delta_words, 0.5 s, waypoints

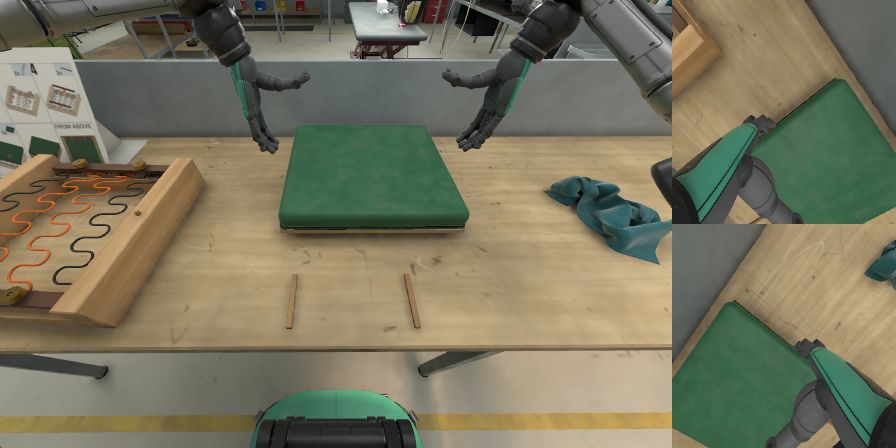R 240 226 483, -85 53 1, 53 85 4, 96, tips 15 -36 106, 21 130 107, 4 131 108, -12 131 104, -30 123 86. L -90 229 481, 85 53 1, 53 -85 -2, 96, tips 15 36 106, 21 -130 107, 4 -130 108, -13 -131 105, -30 -124 85. Base. Head 0 38. Camera 413, 0 78 63, 100 0 0

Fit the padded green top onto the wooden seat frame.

R left 2 down 68 away 10t499501500i501500500m500500500r500500500l499502497 L right 5 down 63 away 11 tipaway 0t500500501i500501500m500500500r500500500l500499498 B500500500
